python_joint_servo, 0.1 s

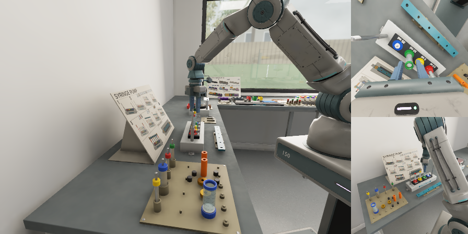R joints 16 39 -43 94 29 60 88, 436 -385 149, -1 0 -100, -41 91 1, 34. Torso joints 491. Camera 679 421 338, -17 -95 -26, -98 18 -1
arm.servo_j([0.285, 0.672, -0.746, 1.635, 0.508, 1.047, 1.532])
arm.gripper.move(0.034)
torso.move(0.491)

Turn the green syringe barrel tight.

arm.servo_j([0.364, 0.634, -0.625, 1.634, 0.420, 1.021, 1.097])
